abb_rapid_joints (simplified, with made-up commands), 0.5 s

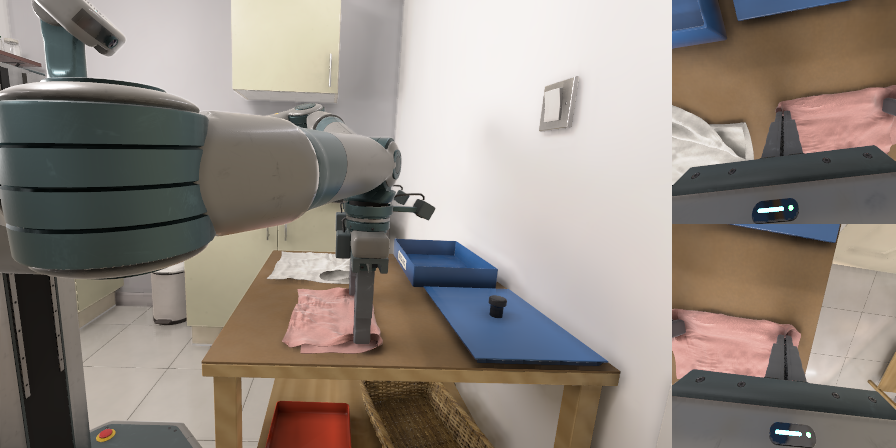R joints 90 39 -88 102 -89 92 -116, 608 -197 18, 0 0 -100, -1 -100 0, 2. L joints 107 11 -112 90 107 -72 73, 611 -8 19, 1 1 -100, 0 -100 -1, 2. Torso joints 548. Base. Camera 553 -689 278, 2 98 -18, 100 -1 4
T_ROB_R: MoveAbsJ [90.2,38.9,-87.7,102.4,-89.5,92.2,-116.0], v10, fine, tool0;
T_ROB_R: g_MoveTo 2.0;
T_ROB_L: MoveAbsJ [106.9,11.0,-112.2,90.3,106.7,-72.0,73.3], v10, fine, tool0;
T_ROB_L: g_MoveTo 2.0;
Set_torso [548.2];
Set_base [0.0,0.0,0.0];

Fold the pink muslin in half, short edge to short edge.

T_ROB_R: MoveAbsJ [91.6,37.3,-88.7,95.4,-88.7,92.0,-121.4], v80, fine, tool0;
T_ROB_R: g_MoveTo 0.0;
T_ROB_L: MoveAbsJ [105.6,9.0,-111.0,82.4,107.8,-74.5,68.0], v80, fine, tool0;
T_ROB_L: g_MoveTo 0.0;
Set_base [-0.2,0.0,0.0];
